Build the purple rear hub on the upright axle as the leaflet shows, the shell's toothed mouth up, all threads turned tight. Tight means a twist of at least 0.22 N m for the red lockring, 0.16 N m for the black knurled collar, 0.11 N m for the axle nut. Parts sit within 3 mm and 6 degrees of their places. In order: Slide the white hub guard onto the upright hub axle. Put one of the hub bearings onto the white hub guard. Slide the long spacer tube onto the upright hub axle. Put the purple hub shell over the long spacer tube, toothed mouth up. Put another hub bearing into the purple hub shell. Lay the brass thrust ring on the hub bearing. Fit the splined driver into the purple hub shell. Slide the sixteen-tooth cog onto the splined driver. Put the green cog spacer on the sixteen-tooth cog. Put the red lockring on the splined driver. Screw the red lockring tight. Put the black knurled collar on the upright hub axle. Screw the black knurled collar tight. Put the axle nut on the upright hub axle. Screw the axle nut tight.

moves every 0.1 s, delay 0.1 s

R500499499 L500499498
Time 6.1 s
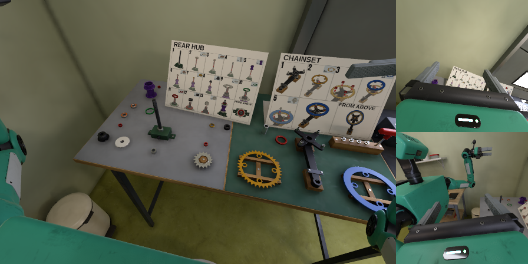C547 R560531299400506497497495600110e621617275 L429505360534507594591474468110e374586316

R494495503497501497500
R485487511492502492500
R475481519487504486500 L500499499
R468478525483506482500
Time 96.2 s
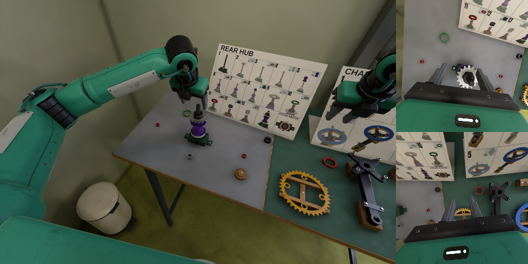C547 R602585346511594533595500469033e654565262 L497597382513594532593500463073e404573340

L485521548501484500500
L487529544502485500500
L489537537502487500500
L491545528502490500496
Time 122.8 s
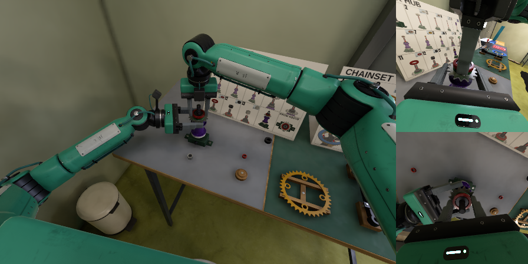C547 R501601370499600500600501493044e580556320 L504606371598510514514500401068e381614302

R501499498500560498500e497504500
R501499498500559499500
R501499498500559499500
R501499498499559499500
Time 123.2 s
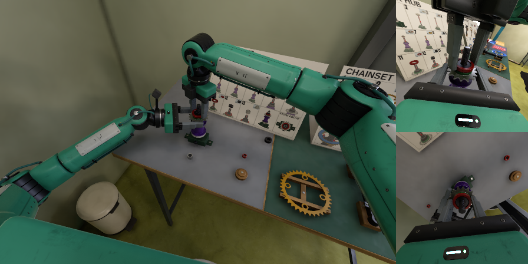C547 R501600370499600500559501419044e580557320 L504606371598510514514500401068e381614302

R501499498499556499500
R501499498499536499500
hold
R501499498499502500500
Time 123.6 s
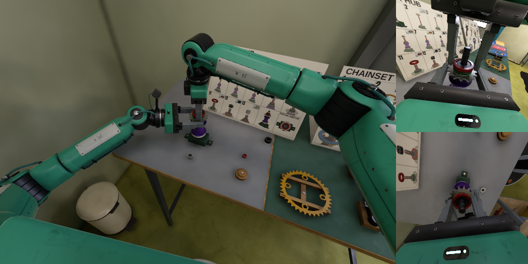C547 R502600370500600500499500400044e580557320 L504606371598510514514500401068e381614302

hold
hold
R501499498499476500511
R501499498499451500500
R500498498499441501500
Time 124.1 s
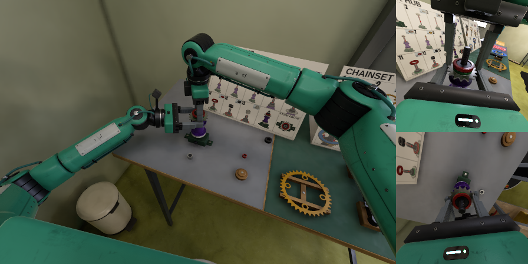C547 R502600370500600500522500402055e580557320 L504606371598510514514500401068e381614302

R500498499499441501500
R501499499500441501500
R501500499500441501500
R501499499500441501500
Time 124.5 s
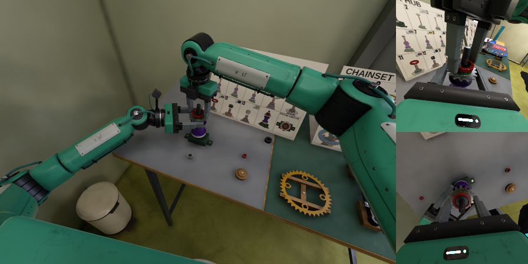C547 R502600370500600499589500453055e580556320 L504606371598510514514500401068e381614302

R501499499500441501500
R501499499500441501500
R501499498499441501500
R500499498499441501500
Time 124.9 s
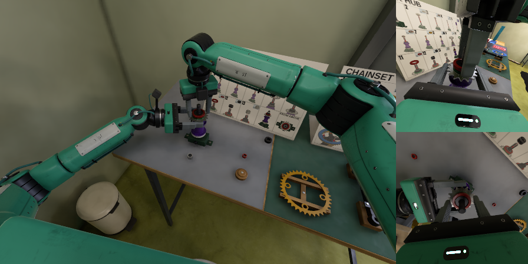C547 R502600370500600499592500538055e580555320 L504606371598510514514500401068e381614302

R500499499500441501500
R501499499500441501500
R501499499500441501500
R501499499500441501500
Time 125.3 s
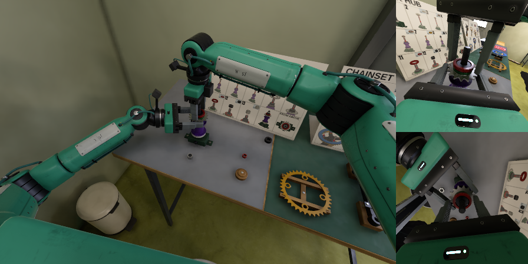C547 R502600370500600499531501595055e580555320 L504606371598510514514500401068e381614302

R501499499500440501500
R501499499499441501500
R500499499499441501500
R500499499500441501500
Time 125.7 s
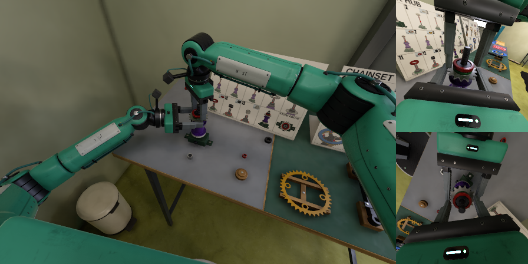C547 R502600370500600499447501585055e580554320 L504606371598510514514500401068e381614302

R501500498500441501500
R501499498500441500500
R501499499499441500500
R500499499499441501500
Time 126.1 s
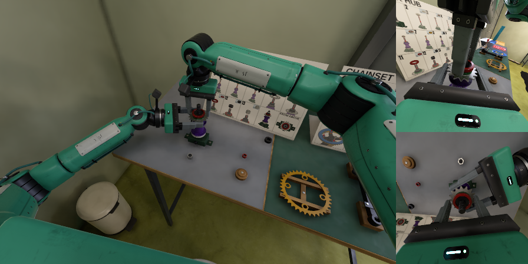C547 R501600370500600500401500513055e580554320 L504606371598510514514500401068e381614302

R501499499499449501460
R501499499500489500460
R501499499501533499460
R501499499501555499490
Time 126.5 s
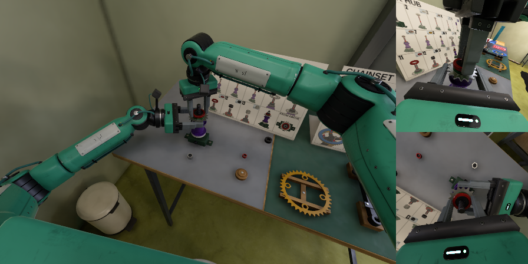C547 R501600370500600499403500474045e580554320 L504606371598510514514500401068e381614302

R501499499501559499490e499505500
R501499499501560499490
R501499498501559499500
R501499498501559499500
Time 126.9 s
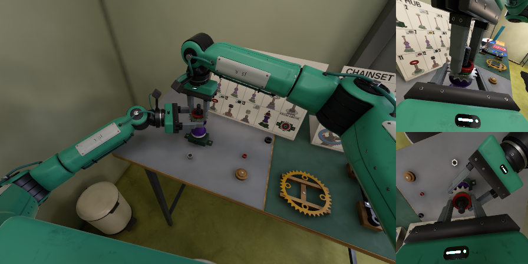C547 R501600370500600500418500557045e580555320 L504606371598510514514500401068e381614302

R501499498500559499500
R501499498500560499500
R501499498500559499500
R502499498500559499500
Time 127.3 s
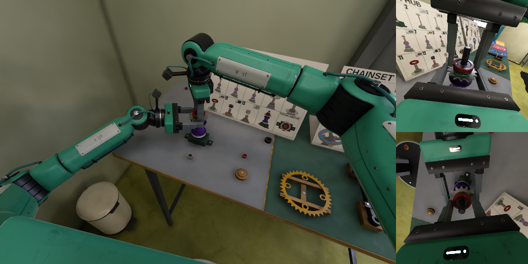C547 R501600370500600500491500600045e580555320 L504606371598510514514500401068e381614302

R502499498500559499500
R501499498500559499500
R501499498500559499500
R501499498500559499500
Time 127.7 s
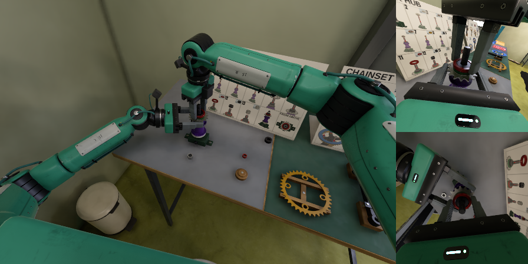C547 R501600370500600500570500572045e580555320 L504606371598510514514500401068e381614302

R501499498500560499500e498505501
R501499498500560499500
R501499498500559499500
R501499498500559499500
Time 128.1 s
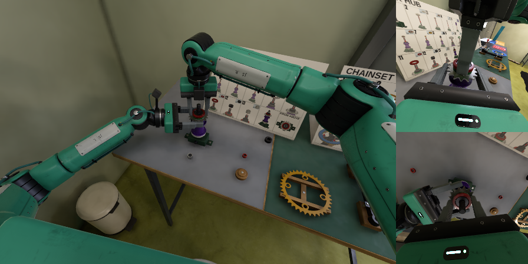C547 R501600370500600500600500492045e580556320 L504606371598510514514500401068e381614302

R501499498500559499500
R501499498500559499500
R501499498500559499500
R501499498500559498500
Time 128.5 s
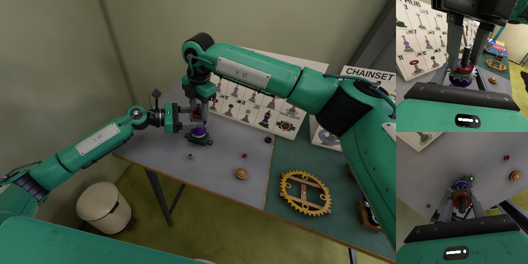C547 R501600370499600500559500419045e580556320 L504606371598510514514500401068e381614302

R501499498500556498500
R501499498499535499500
R501499498499513500500
hold
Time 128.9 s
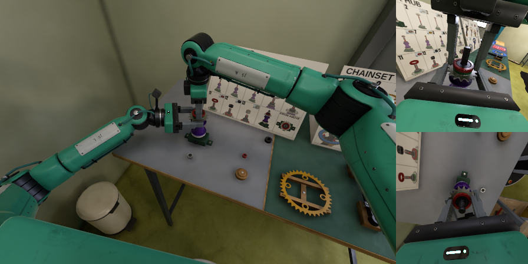C547 R502600370500600500499500400045e580556320 L504606371598510514514500401068e381614302

hold
R500499498499476500511
R500499498499452501500
R500499498499441501500
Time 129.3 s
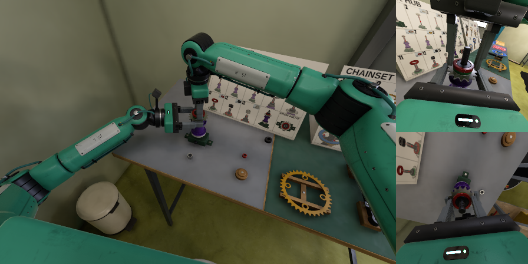C547 R501600370500600500521500402055e579556320 L504606371598510514514500401068e381614302

R501499499500440501500
R501499499500441501500
R501499499500441501500
R501499499500441501500
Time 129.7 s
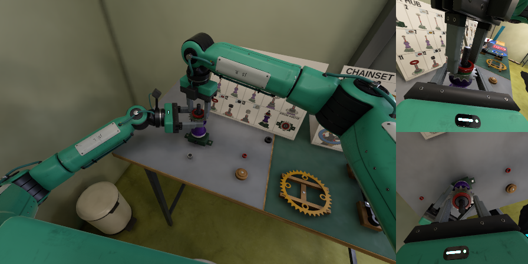C547 R501600370500600500588500453056e580555320 L504606371598510514514500401068e381614302

R501499499500441500500
R501499499500441500500
R500499499499441501500
R501500498499440501500
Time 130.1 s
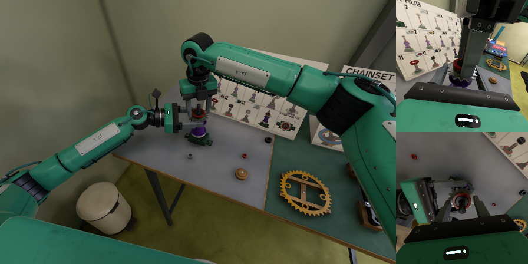C547 R501600370500600500593500538056e580555320 L504606371598510514514500401068e381614302

R501500498500440501500
R501499499500441501500
R501499499499442501500
R500499499499441501500
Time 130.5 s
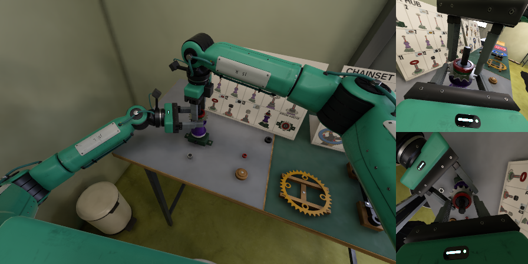C547 R502600370500600500531500595056e580554320 L504606371598510514514500401068e381614302

R500499499500440501500
R501499499500441501500
R501499499500441501500
R501499499499441501500
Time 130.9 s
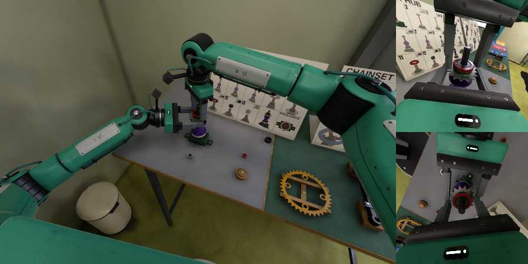C547 R501600370500600500446500584056e580554320 L504606371598510514514500401068e381614302

R501499498499441501500
R501499498500441501500
R501499499500441501500
R501499499500441500500
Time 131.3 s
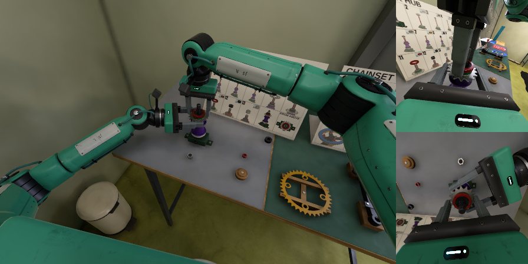C547 R502600370500600500401500513056e580554320 L504606371598510514514500401068e381614302

R500499499500449500460
R500499498500489500460
R501499498500533500460
R501499499500555500490
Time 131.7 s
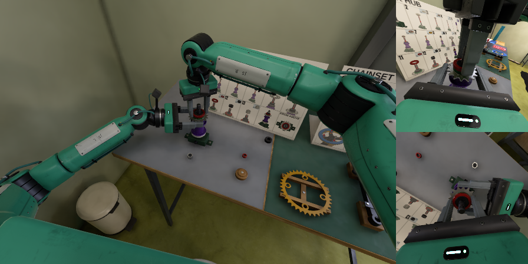C547 R501600370500600500404500473044e580554320 L504606371598510514514500401068e381614302

R501499499500559499490e497505501
R501499499501560499490
R501499498501560499500
R501499498500560499500
